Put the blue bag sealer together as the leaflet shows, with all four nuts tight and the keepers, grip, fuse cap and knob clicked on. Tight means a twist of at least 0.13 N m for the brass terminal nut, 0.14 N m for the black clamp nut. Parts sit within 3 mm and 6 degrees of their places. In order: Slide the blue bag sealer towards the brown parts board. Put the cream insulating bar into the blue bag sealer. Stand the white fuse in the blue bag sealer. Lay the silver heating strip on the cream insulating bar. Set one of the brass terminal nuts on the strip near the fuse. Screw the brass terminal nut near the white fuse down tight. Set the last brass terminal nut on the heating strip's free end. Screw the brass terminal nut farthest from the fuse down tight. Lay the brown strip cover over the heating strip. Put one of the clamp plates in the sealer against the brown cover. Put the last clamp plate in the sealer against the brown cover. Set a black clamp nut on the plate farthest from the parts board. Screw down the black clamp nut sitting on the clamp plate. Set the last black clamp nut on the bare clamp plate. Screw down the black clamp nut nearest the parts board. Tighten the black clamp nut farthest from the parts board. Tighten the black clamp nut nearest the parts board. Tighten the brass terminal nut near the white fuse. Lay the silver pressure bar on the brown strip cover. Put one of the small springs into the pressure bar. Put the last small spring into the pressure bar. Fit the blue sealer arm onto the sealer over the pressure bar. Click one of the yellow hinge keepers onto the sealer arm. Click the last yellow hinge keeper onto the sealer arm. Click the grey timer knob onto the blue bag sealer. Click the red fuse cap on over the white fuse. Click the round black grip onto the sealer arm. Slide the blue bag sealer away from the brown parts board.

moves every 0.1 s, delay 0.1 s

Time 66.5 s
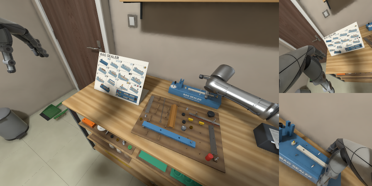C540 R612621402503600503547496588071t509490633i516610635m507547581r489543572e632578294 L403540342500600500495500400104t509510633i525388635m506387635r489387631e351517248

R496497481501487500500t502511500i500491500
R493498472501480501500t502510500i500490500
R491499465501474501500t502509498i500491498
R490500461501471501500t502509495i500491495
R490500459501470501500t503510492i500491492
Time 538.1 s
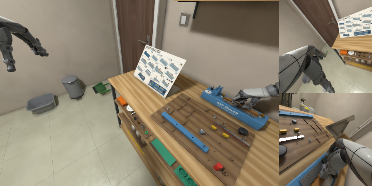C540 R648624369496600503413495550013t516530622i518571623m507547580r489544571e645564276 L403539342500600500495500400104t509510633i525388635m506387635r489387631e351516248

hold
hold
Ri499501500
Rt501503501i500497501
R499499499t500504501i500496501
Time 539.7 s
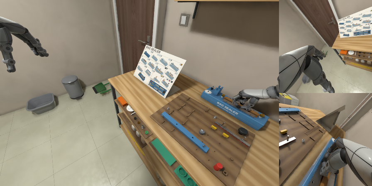C540 R648624369499600502438498579004t517536622i519566623m507547574r490544566e648561268 L404540342500600500495500400104t509510633i525388635m506387635r489387631e351516248

R500500498502541500500t500507498i501493498m500500497r500501497
R499501498502537500500
R499501498501535500500t500504498i500496499m500501498r499501499e502491489
R498502497501537501500t500504498i500497499m500501500r500501501 Le499503503
R498502498501542500500t500504499m500500502r500500502
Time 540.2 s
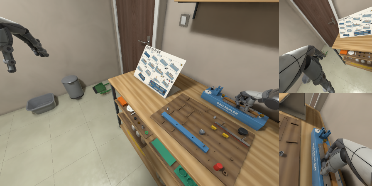C540 R648624368500600503510497599004t517537622i518566623m507548570r489545562e652550256 L404540342500600500495500400104t509510633i525388635m506387635r489387631e351516248

R498502498501547500500
R499502499500552499500t500503499m500499502e495524522
R499502499500557499500t500503499r500500501
R499502500500560499500t500503499
R499502500500560500500t500504499m500500501e479531552
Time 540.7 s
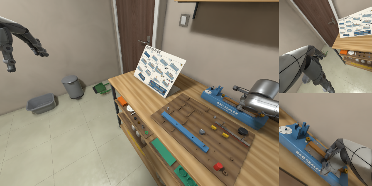C540 R648623368503600503581496559004t517537622i518566623m507547573r489545565e650559264 L403539342500600500495500400104t509510633i525388635m506387635r489387631e351516248

R499502499499555500500
R499502499498548499500
R499502499498531499500
R499502500498513499500
R500502499
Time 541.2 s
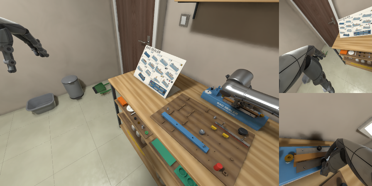C540 R648624368504600500599496484004t517536622i519565623m507547573r489545565e640571285 L404540342500600500495500400104t509510633i525388635m506387635r489387631e352515247

hold
Rt500503499i500498499
Rt500501500i500499500
R500502499500499500500t500499500i500501500
R500502499500496500500
R501502499500493500500t500499500i500501500
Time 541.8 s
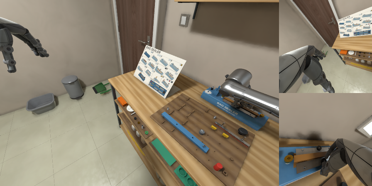C540 R648624368504600499599496485004t517536622i519566622m507547573r489545565e640571285 L404540342500600500495500400104t509510633i525388635m506387635r489387631e352516247

R501501499500482500500t500498500i500502500
R501500499500468500500t499497500i499503500e516485473
R501500498500454501500t499496500i499503500
R501499498500446501500
R501498498501441501500t500499500m500500501r500500501
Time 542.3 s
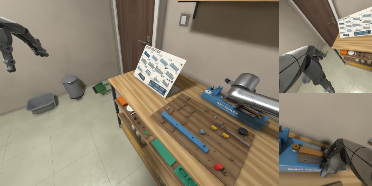C540 R648624368504600500596496527010t517532622i518569623m507547573r489545565e646566274 L404539342500600500495500400104t509510633i525388635m506387635r489387631e351516247

R500498499501441501500i500501501m500500503r500499503e513471458
R500498499501444501500t500500501m500500505r500499504
R500498499501448501500r500499504e504474481
R501498499502454501500t500499500m499500503r500499503
R502497500502460501500
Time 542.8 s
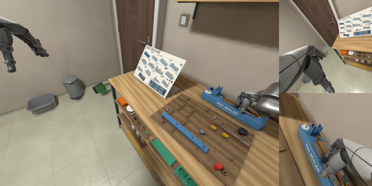C540 R648625368502600502528498596012t516531622i518571624m507547578r489544569e652552257 L404540342500600500495500400104t509510633i525388635m506387635r489387631e351516248

R502498500501465501500r500500501
R501498500500466501500m500500501
R499498501500463501500e497520517
R498497501500460501500e495536521
R499499500500457501500 Le498505504
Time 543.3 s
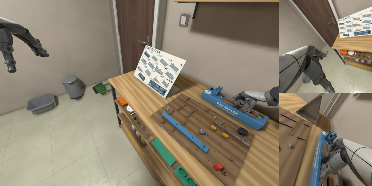C540 R648624369500600503463497593013t516530622i518571624m507547580r489544571e651551261 L404540342500600500495500400104t509510633i525388635m506387635r489387631e351516248

R499499500500456501500
R498498500500460501500
R497499499499476501500
R498498499
hold
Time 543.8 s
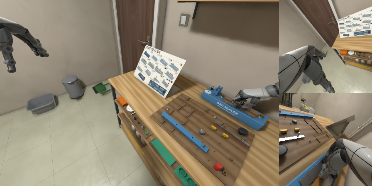C540 R648624369496600503414495550013t516530622i518571624m507547580r489544571e645564276 L403540342500600500495500400104t509510633i525388635m506387635r489387631e351516247

hold
hold
Ri500499500
Rt500504500i500496500
Ri500495500
